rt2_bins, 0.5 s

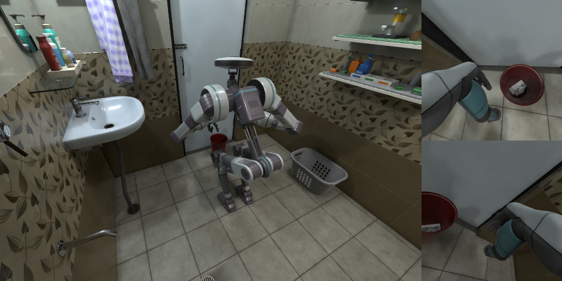R 547 -377 426, 5 -17 -98, 98 -16 8, 40, tips 21 28 153, 30 89 155, 6 88 154. L 586 -69 415, -30 -33 -89, -77 -46 43, 38, tips 21 -18 153, 22 -98 154, 9 -54 93. Base. Camera -782 667 1417, 72 -36 -59, -45 -90 1

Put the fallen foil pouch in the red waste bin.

1 128 128 128 128 128 128 169 128 128 128 128 128 128 128 128 128 128 128 128 128 128 128 174 128 128 128 128 128 128 128 128 128 128 128 128
